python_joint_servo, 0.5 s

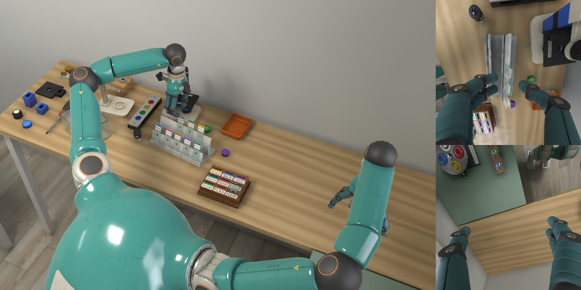R joints 20 128 22 88 -54 100 108, 435 -422 1080, 0 0 -100, 0 100 0, 126, tips 0 -75 146, 12 74 147, -12 74 147. L joints 122 83 -80 93 -75 95 45, 537 316 959, 0 0 -100, 99 12 0, 34, tips 0 26 145, 12 -25 146, -12 -25 146. Torso joints 367. Base. Camera -382 -601 2140, 53 43 -73, 63 -77 1
right.servo_j([0.353, 2.241, 0.386, 1.543, -0.936, 1.749, 1.881])
right.gripper.move(0.126)
right.move_thumb(0.000, -0.075, 0.146)
right.move_index(0.012, 0.074, 0.147)
right.move_middle(-0.012, 0.074, 0.147)
left.servo_j([2.128, 1.447, -1.388, 1.626, -1.303, 1.663, 0.785])
left.gripper.move(0.034)
left.move_thumb(0.000, 0.026, 0.145)
left.move_index(0.012, -0.025, 0.146)
left.move_middle(-0.012, -0.025, 0.146)
torso.move(0.367)
base.move(0.000, 0.000, 0.000)

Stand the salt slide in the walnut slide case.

right.servo_j([0.353, 2.241, 0.387, 1.542, -0.936, 1.749, 1.881])
left.servo_j([2.116, 1.363, -1.416, 1.480, -1.261, 1.728, 0.717])
left.gripper.move(0.025)
left.move_thumb(0.000, 0.021, 0.145)
left.move_index(0.012, -0.020, 0.146)
left.move_middle(-0.012, -0.020, 0.146)
